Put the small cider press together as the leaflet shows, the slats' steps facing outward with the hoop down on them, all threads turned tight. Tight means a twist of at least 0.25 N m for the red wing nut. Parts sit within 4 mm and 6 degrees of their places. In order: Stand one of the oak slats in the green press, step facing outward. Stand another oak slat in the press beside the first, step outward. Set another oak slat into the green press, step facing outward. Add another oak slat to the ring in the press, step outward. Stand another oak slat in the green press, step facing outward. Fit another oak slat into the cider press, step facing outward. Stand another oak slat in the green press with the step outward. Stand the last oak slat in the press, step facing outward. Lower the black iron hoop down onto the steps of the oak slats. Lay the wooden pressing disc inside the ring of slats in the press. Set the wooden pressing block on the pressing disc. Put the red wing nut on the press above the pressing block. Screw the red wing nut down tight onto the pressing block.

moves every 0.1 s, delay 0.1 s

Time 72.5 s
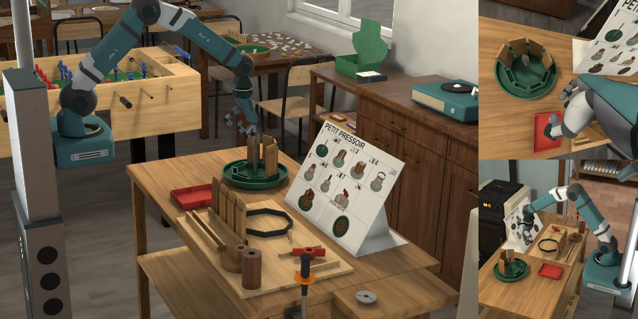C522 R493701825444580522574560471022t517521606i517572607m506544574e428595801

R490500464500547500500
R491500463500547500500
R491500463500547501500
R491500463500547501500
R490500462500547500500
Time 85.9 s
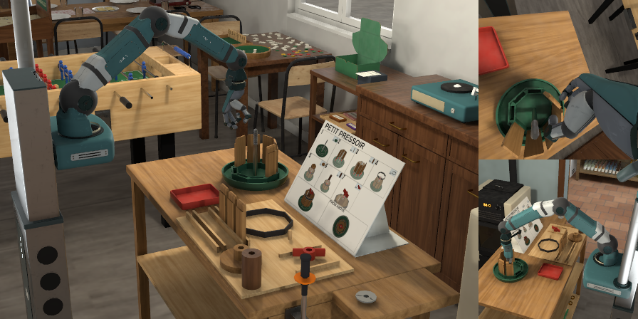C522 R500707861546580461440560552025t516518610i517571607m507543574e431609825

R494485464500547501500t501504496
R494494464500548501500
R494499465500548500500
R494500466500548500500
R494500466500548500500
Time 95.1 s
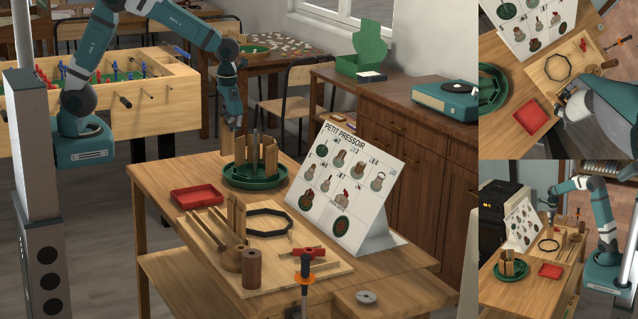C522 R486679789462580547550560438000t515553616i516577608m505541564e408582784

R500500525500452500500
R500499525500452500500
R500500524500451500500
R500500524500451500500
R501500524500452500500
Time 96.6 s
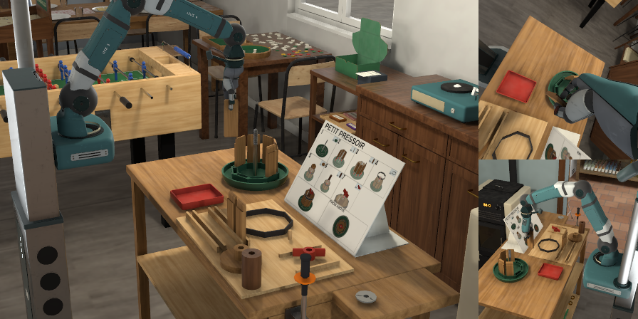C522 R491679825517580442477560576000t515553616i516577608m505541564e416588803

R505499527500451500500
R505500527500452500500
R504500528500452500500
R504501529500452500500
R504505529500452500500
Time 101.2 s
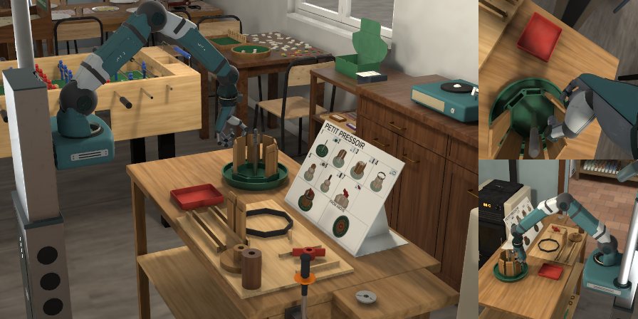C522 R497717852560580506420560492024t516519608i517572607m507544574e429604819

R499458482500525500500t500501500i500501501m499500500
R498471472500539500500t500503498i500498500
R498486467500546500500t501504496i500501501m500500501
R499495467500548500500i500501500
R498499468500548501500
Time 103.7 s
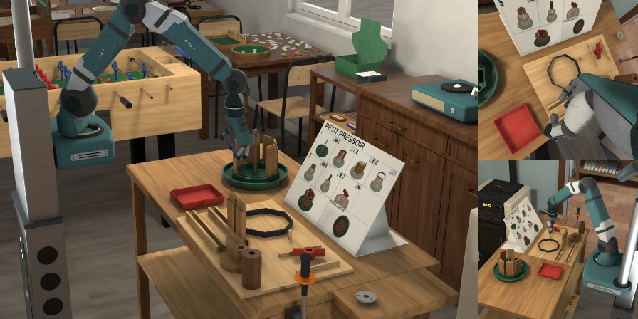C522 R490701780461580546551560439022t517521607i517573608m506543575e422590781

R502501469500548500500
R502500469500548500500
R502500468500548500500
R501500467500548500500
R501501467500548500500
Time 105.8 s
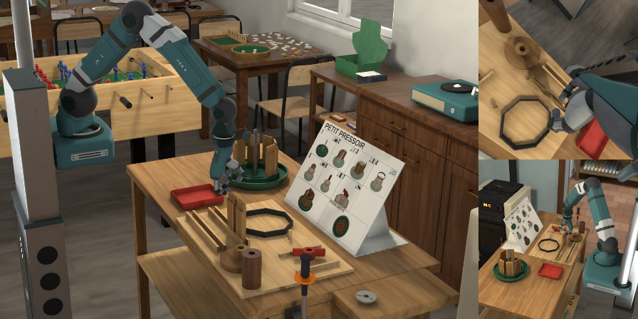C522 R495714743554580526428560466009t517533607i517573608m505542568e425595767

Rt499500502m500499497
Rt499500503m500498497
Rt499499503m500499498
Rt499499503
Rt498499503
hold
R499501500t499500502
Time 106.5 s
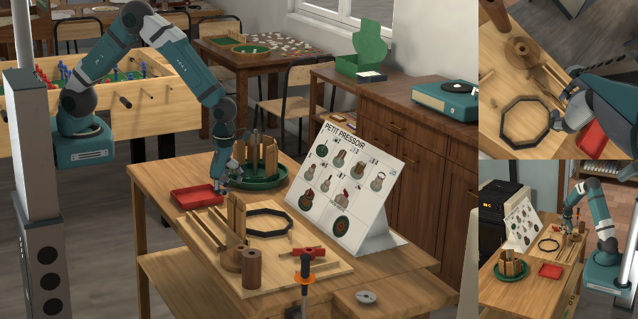C522 R495714743554580526428560466009t514533612i517573608m506540564e425595767

R498508499t499500502
R497516498
R498524498t499499502
R499527499
R501523501500500500500
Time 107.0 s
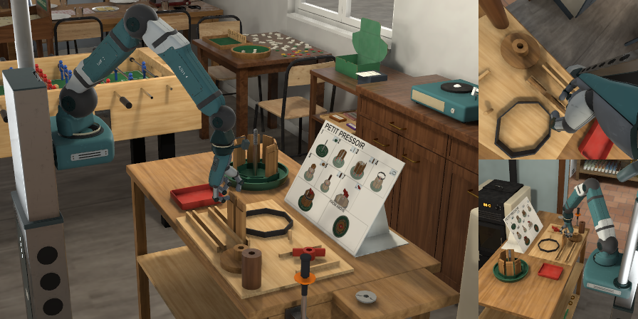C522 R494722742554580526428560465009t513532615i517573608m506540564e428597765

R503516502t499499501
R502508501t499499501
Rt499499501
Rt500499501
Rt500499501
Rt500501501
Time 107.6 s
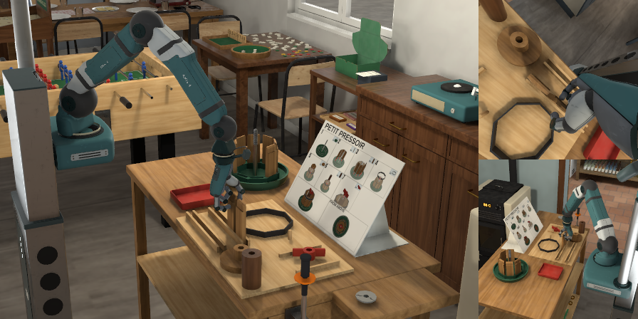C522 R495727742554580526428560465011t512531617i517573608m506540564e432601764

Rt502508500
Rt503512498
Rt503512498
Rt503512497
Rt503512497
Rt502512496
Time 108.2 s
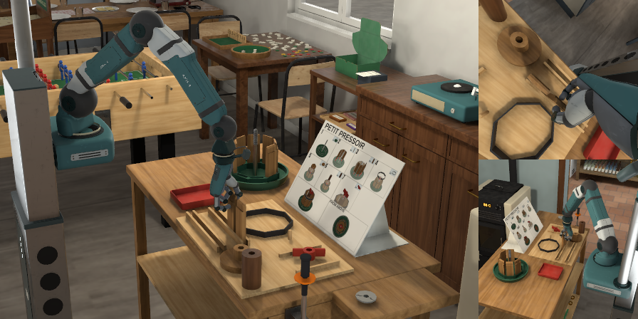C522 R495727742554580526428560465000t516545615i517573608m506541564e432601764

Rt502512496
Rt502512496m500499500
Rt502512495
Rm500498501
Rt501512495
hold
R500500500
R499493500
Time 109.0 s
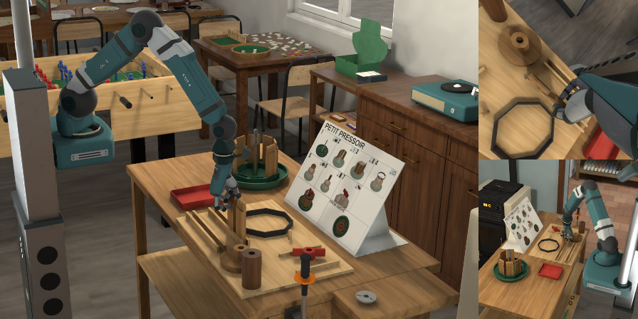C522 R495727742555580526428560465000t516550617i516574608m506539563e432601764

R499483500
R500470500
R500460500
R500449500m500501500
R500441500m500502500
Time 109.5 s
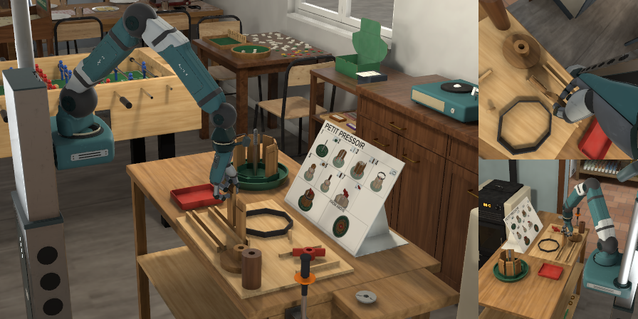C522 R495716742555580526428560465000t516551617i516576608m505539564e426596766

R500437501m500503500
R501438505
R502447521500497501500m500500501
R504460538500494501500m500498502
R505477553500491500500
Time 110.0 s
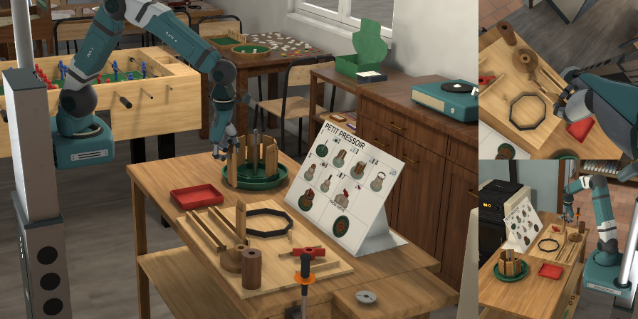C522 R495683748554580527429560464000t516552616i516576608m505542563e410584775

R505492560500490500500
R505499563500490500500
R505501564500490500500
R505501564500489500500
R504501564500489501500
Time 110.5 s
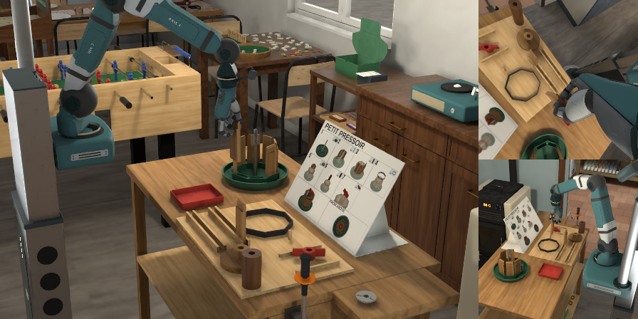C522 R498679777549580535435560453000t516552617i516576608m505541564e408582783

R505500563500490500500
R505500563500490500500
R505500564500490500500
R505501564500490500500
R505502564500491500500
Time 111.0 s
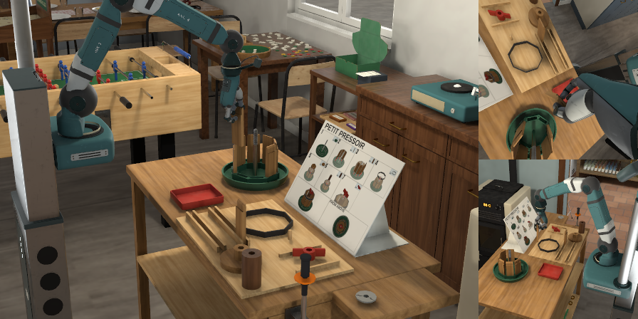C522 R500679810542580543444560442000t516552617i516576608m505541564e411584793

R505506562500492500500
R504521553500493499500
R503538540500495499500
R502553522500497500500
R501560508
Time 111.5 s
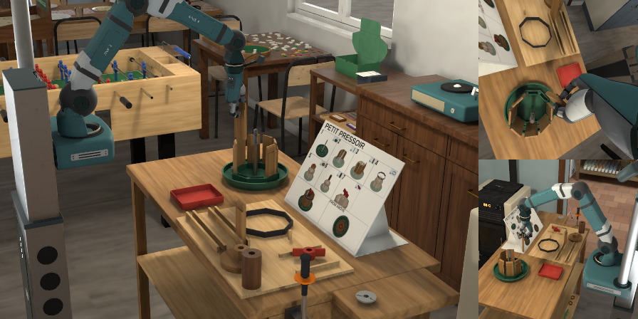C522 R502687839536580548452560436000t516552617i516576608m505541564e419590805

R500559500
R500551499
R500539499
R499528499
R499515499
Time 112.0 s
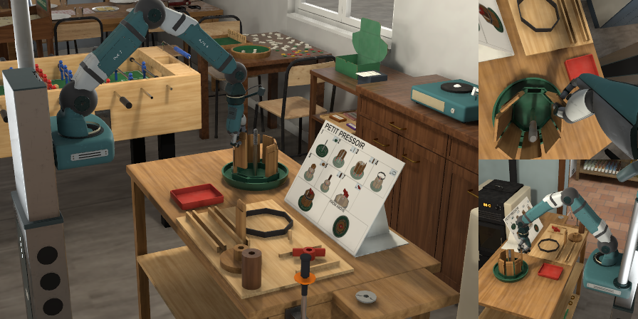C522 R502715841535580549453560435000t516552617i516576608m505541564e431601810

hold
hold
hold
R500500501
R501502502500501500500
R501504503500502500500
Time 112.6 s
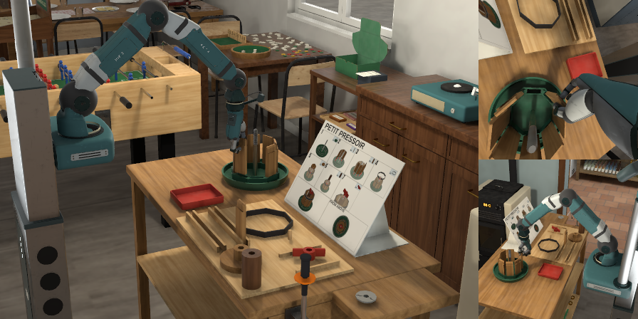C522 R502718841535580549453560435000t516552617i516576608m505541564e431602811

R500505502
R499506501
R499506500
R500506500
R500505500
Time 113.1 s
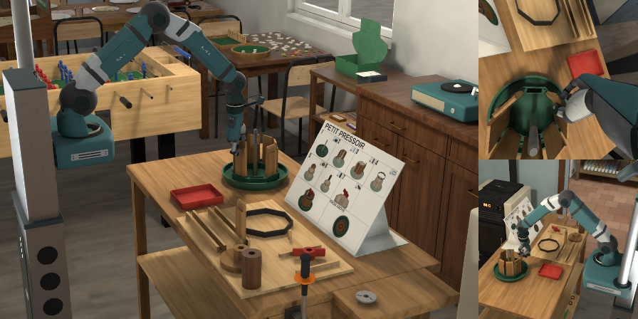C522 R502721842536580548452560436000t516552617i516576608m505541564e433603812

R500506500
R500500500m500499500
Rm500499501
hold
hold
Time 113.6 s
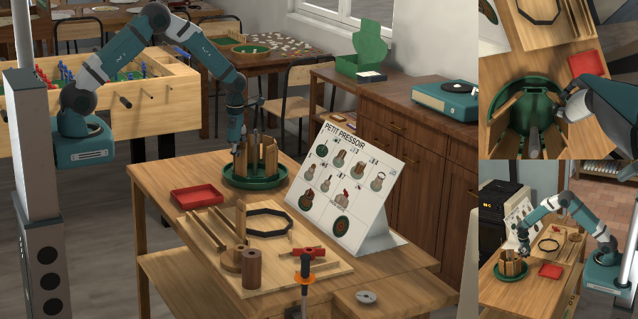C522 R502721842536580548452560436000t516552617i516576608m505540564e433604812

hold
hold
R499496500
R499493500
R499491499
R499491498
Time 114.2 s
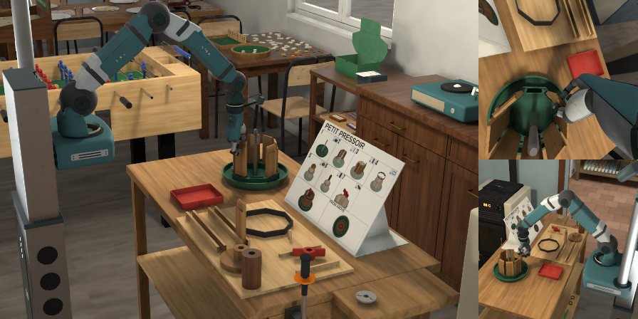C522 R502720842536580548452560436000t516552617i516576608m505540564e432603811

R498493497
R497497497
R498499498
hold
hold
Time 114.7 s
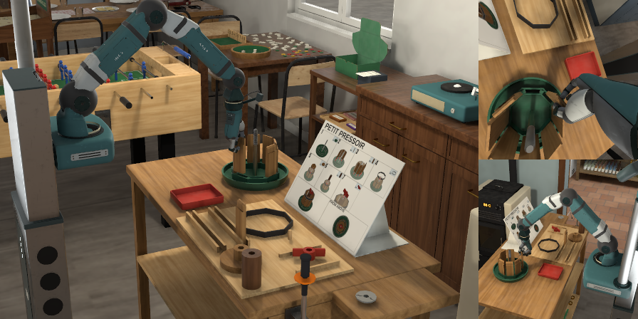C522 R501717841536580548452560436000t516552617i516576608m505540564e431601810

hold
R501502500
R503503501
R504504502
R503505502500499500500
R502505502
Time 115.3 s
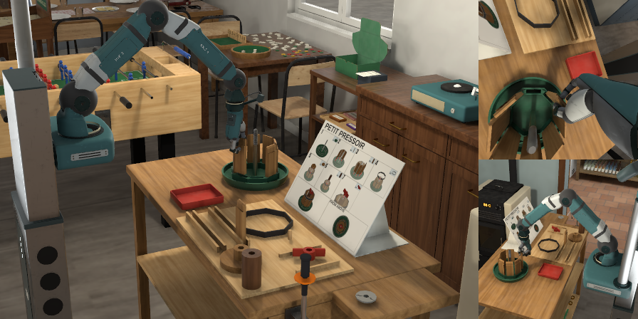C522 R502718842536580548452560436000t516552617i516576608m505540564e432602811

R502505501
R501505500
R500506500
R500506500
R500506500
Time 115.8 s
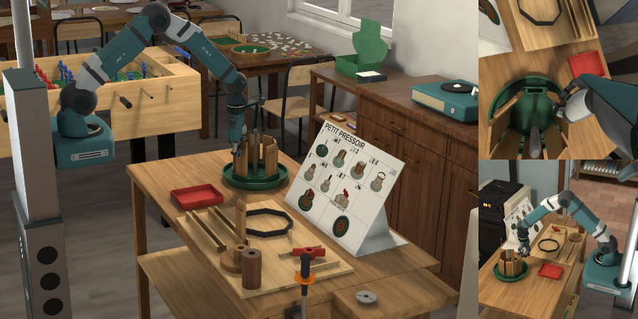C522 R503721842535580548452560436000t516552617i516576608m505540564e433604812

R500506500
R500505500
R500505500
R500505500
R500505500
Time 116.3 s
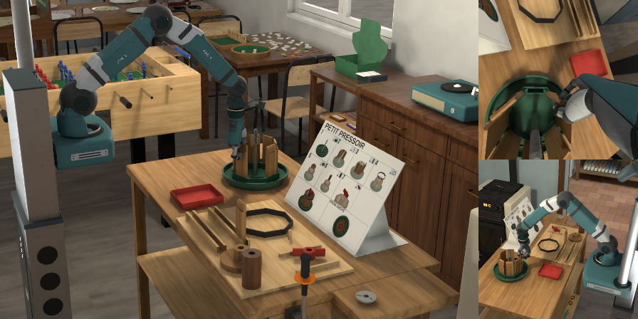C522 R503724842535580548452560436000t516552617i516576608m505540564e435605812

R499505500
R499504499
hold
R500500500
hold
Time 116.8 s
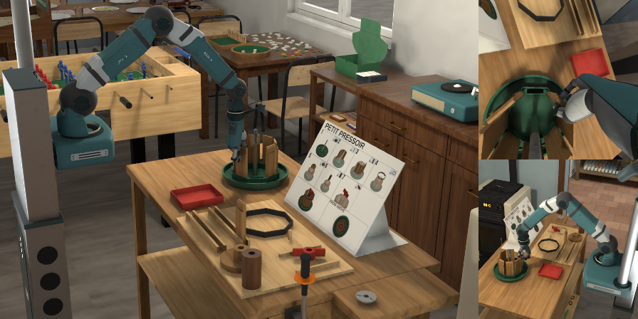C522 R503726842535580548453560436000t516552617i516576608m505540564e435606812

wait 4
R499500499t498483505i500498499m501504510
R498499498t499461507i501494498m501504508
R498499497t499467506i501492497m501504504
R499499497t501482501i501492498m500500497
R499498498t501498497m500500497
R500494499t500490494i499504502m500500505
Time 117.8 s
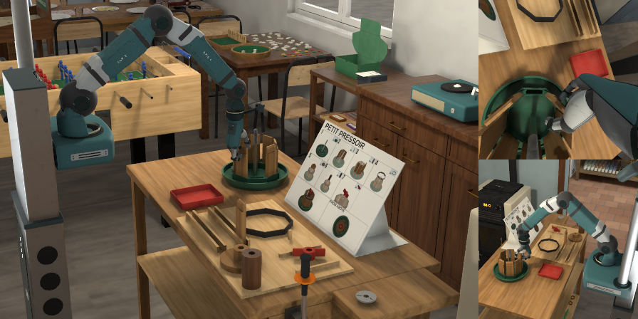C522 R502726841535580548452560436021t515520623i518567605m506543568e435605812

R500485500t500497486
R500475500t500499486i499506502
R500462498500501500500t501505490
R500453493t499497503i500498500
R500456476500503500500t500501501i501494499m500500497
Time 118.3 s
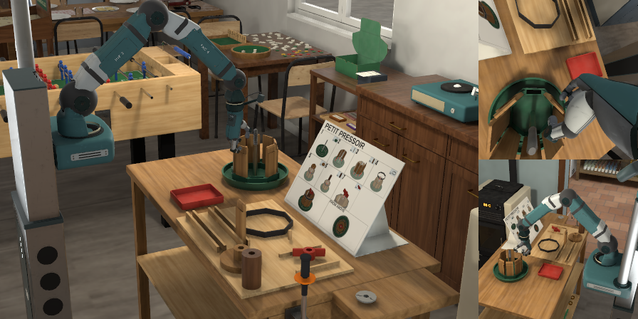C522 R502715841536580548452560436024t516519608i517572607m507544574e430600810

R500467458500505500500t500501498i500499500m499500500
R500482445500506500500t501507494i500498499m500500499
R500494439500507500500t501510495i501497499m500500497
R500500437500508500500t500501499i499503500m500500501
R500501437500508501500i499504501
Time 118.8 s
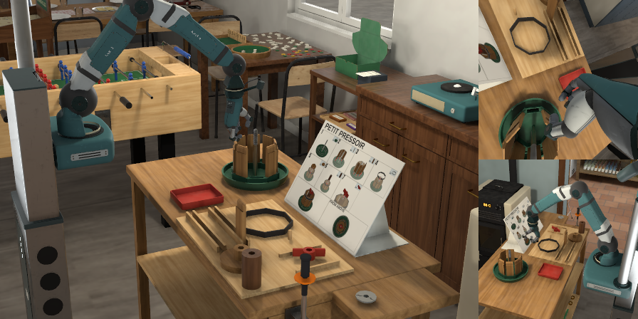C522 R502701819540580545447560440018t517523606i517568607m506544572e423591798

R500501437500508501500
R500501437500509500500
R499501438500509500500
R500501438500509500500
R500501437500509500500
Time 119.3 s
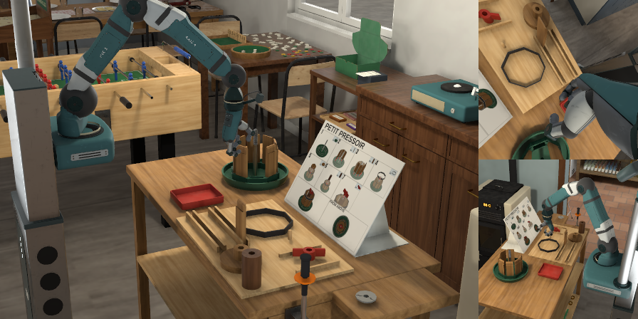C522 R502701785546580538438560449021t516522606i517572608m506544574e422589785

R500501436500509500500
R500501437500508500500
R500501437500508500500
R500501437500508500500
R500505439500507499500
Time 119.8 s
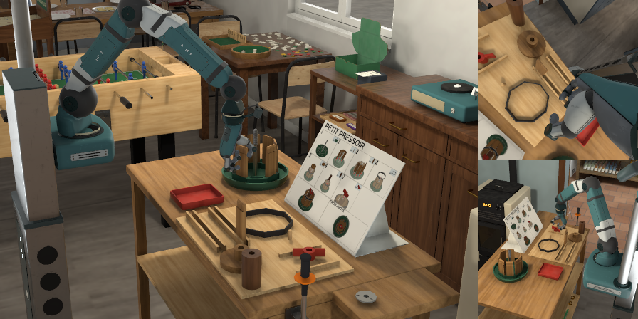C522 R501701752551580531431560459022t516522606i517572608m506544574e423592772

R500516450500506499500
R500526464500504500500
R501529480
R501524492500501499500
R500514498
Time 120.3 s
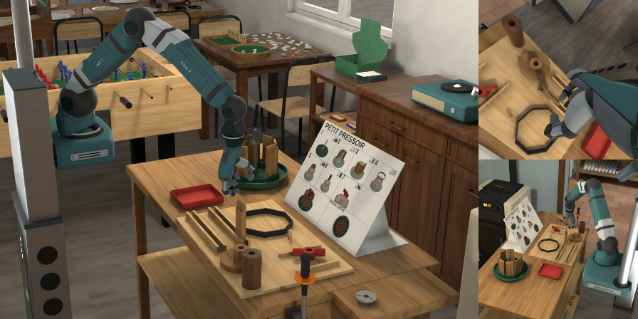C522 R501710729553580527428560465022t516522606i517572608m506544574e428599760

hold
hold
R500500501500500500500
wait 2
Rt500510500m499499495
hold
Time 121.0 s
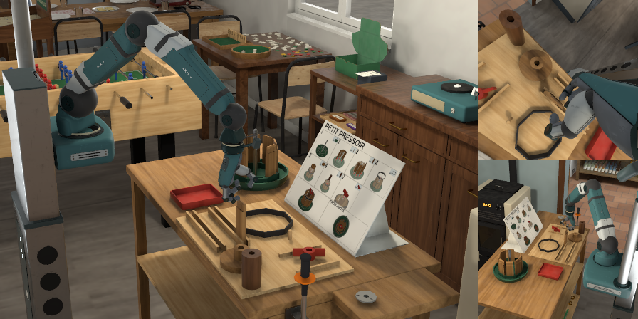C522 R501714728554580526428560465022t516522606i517572608m506544574e429601759

Rt500510500
Rt500507500m500499496
Rt500504501
Rm500499497
Rt499501502m500498497
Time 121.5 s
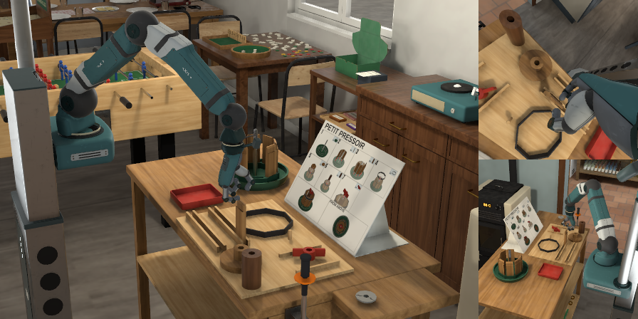C522 R501714728554580526428560465009t516534607i517572608m505542567e429601759

Rt499500503
Rt499499503
Rt499499503
Rt498499503
hold
R499501500t499499502
R498508499t499499502
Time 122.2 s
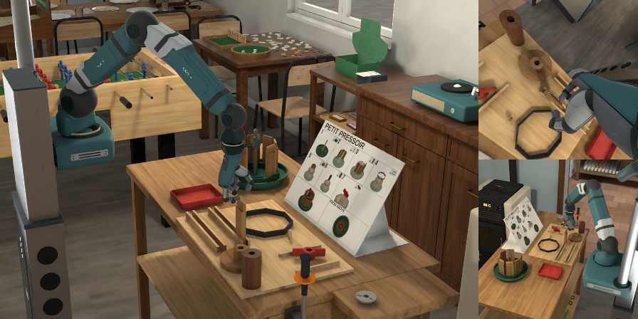C522 R501714728554580526428560465008t514533612i517572608m505540564e429601759

R497516498
R498523499t499500502
R499527500t499500502
R501523501t499499502
R502516501
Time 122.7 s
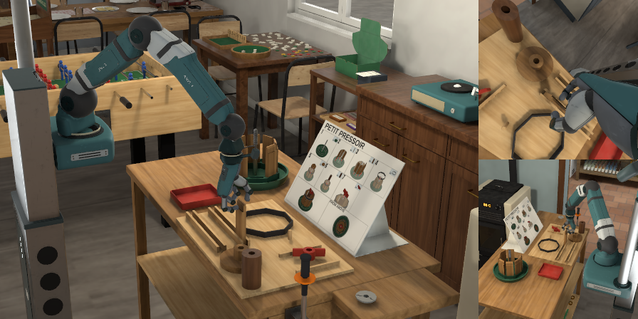C522 R501723728554580526428560465009t513532615i517572608m505540564e432605757

R502508501t500499501
Rt500499501
hold
Rt500499501
R500500500t500500501
Rt502508500
Rt503512498
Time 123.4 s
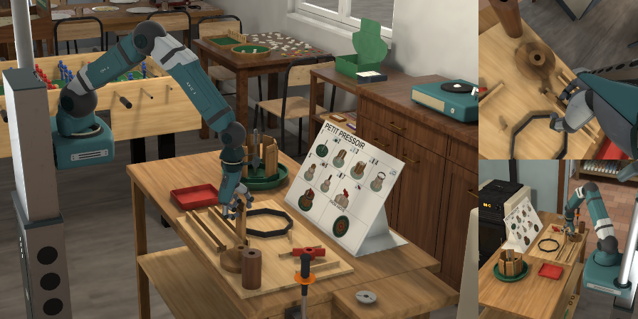C522 R501727728554580526428560465011t512531618i517572608m505540564e434607757

Rt502512498
Rt502512497
Rt502512497
Rt503512496
Rt502512496
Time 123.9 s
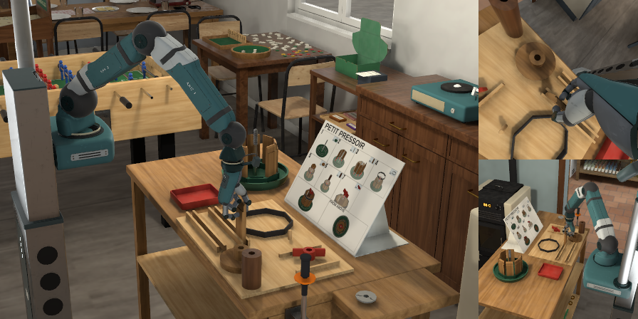C522 R501727728554580526428560465000t515546615i517572608m505540564e434607757

Rt502512496m501500499
Rt502512496m501499499
Rt502512495
Rt502512495
Rm499499501
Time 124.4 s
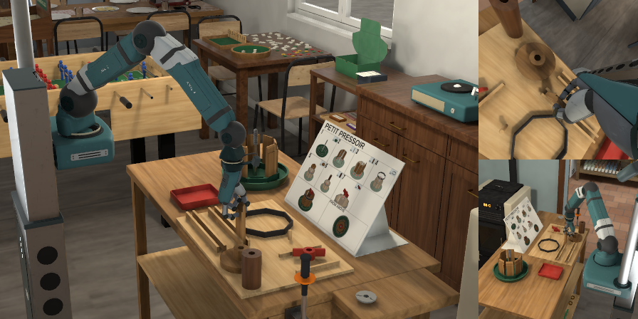C522 R501727728554580526428560465000t516550617i516574608m506540563e434607757

R500500500
R500493500
R500483500
R500471500
R499461500
R500450500
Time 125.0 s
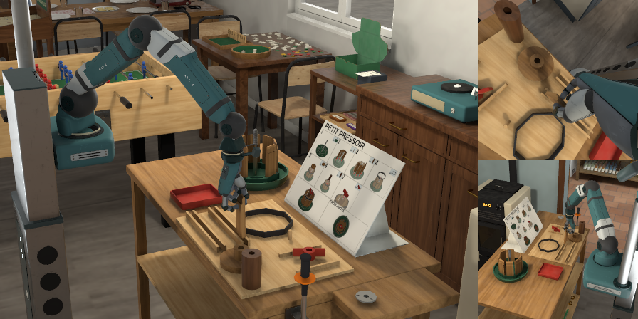C522 R501718728554580526428560465000t516552617i516576608m505540563e432604758

R500443500
R501439501
R501439504500499500500
R503446518500494500500
R505457534500488501500
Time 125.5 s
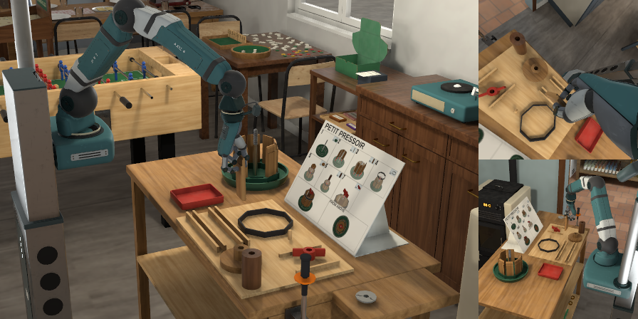C522 R501688730554580527429561464000t516552617i516576608m505540563e421592764

R507475549500483501500
R508491557500480500500
R508499560500479500500
R509500561500478500500
R508500561500478500500
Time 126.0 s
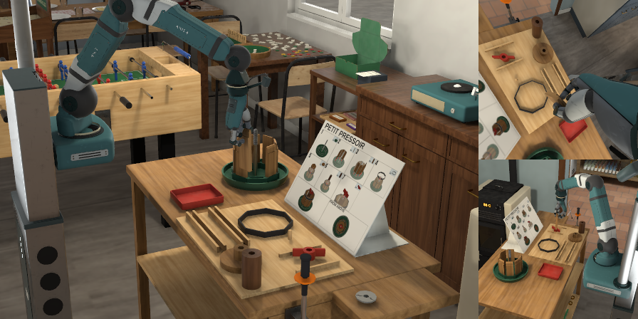C522 R505679757543580543444560443000t516552617i516576608m505540563e416587774

R508500561500478500500
R508500562500478500500
R508500562500478500500
R508501562500478500500
R508500562500478500500
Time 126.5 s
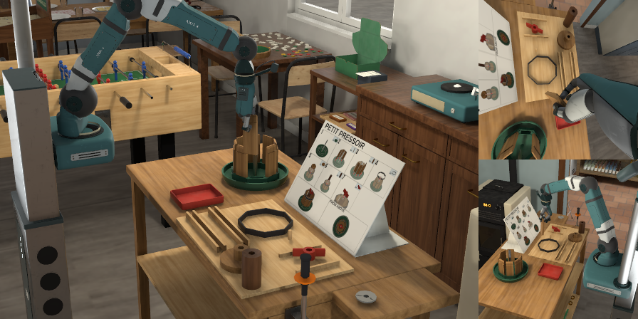C522 R508679791522580556470560426000t516552617i516576608m505540563e418587785

R508500562500478500500
R508500562500478500500
R509501562500479500500
R508506560500480500500
R507522550500483499500
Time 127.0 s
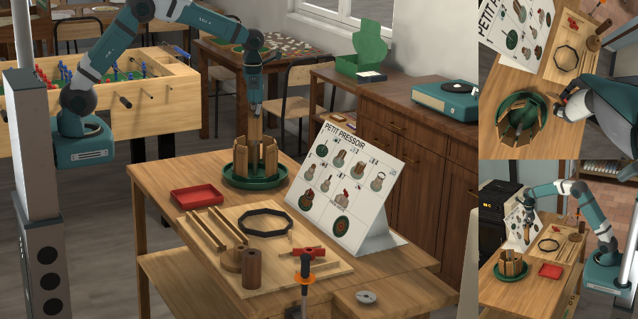C522 R512679823499580560500560420000t516552617i516576608m505540563e425592796

R505540536500488499500
R503553519500494499500
R501559506
R500557499
R500549498
